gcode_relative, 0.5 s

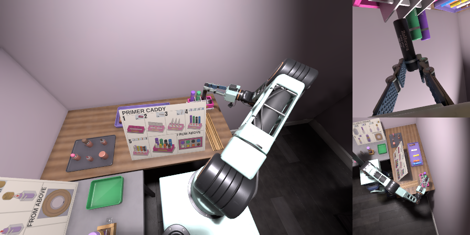R 596 -191 176, 65 75 -12, -76 65 0, 26. Base. Head -10 54. Camera -8 122 735, 58 -10 -81, -17 -98 0

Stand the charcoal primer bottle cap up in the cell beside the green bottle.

G91 G1 X0.8 Y1.7 Z-41.5 A-0.5 B0.1 C0.1 S0.0
